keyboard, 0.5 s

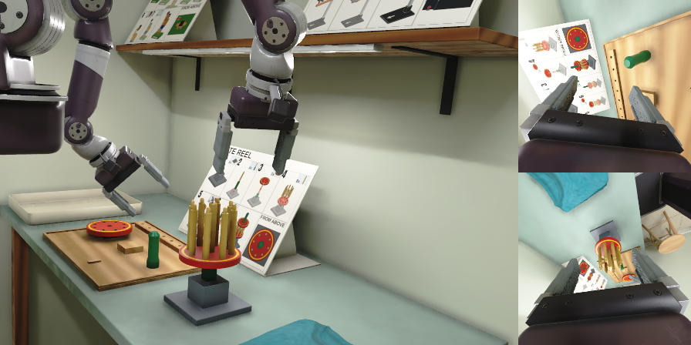R -6 122 801, -14 94 31, -92 -1 -39, 94. L -244 271 1151, 65 69 33, -71 70 -6, 94. Base. Camera 1225, 1 17 99, 100 -7 0

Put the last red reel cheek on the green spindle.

L> a87 f32 w79 i3 q22 l20
